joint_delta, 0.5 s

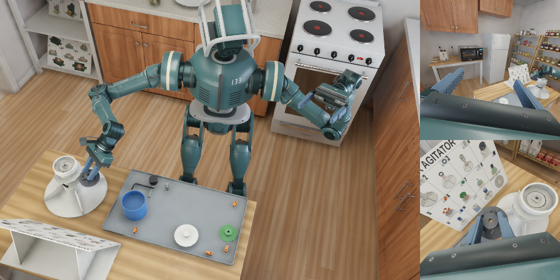R joints 40 67 -31 111 -143 95 70, 496 -466 249, 47 -46 -75, -70 -71 0, 33. L joints 39 56 33 121 -80 82 -6, 375 329 578, 78 -62 -7, -62 -76 -17, 110. Torso joints 398. Base. Camera 1250 37 1394, -65 -4 -76, -11 99 4

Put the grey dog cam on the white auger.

R478541520447496521559489 B500500500
